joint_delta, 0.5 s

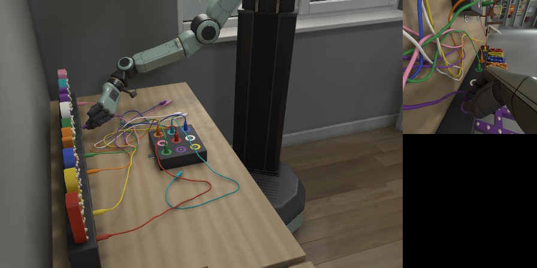R joints 59 31 44 64 -42 -146, 562 -563 64, 41 -68 -60, 86 52 0, 0, tips 20 43 148, 22 71 149, 9 54 76, -14 52 68. Torso joints 737. Base. Camera 1710 186 840, -82 -22 -53, -26 97 -1

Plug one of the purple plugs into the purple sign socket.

R500523457520509473499t499513496i501488497m500500499r500500499 B500500500
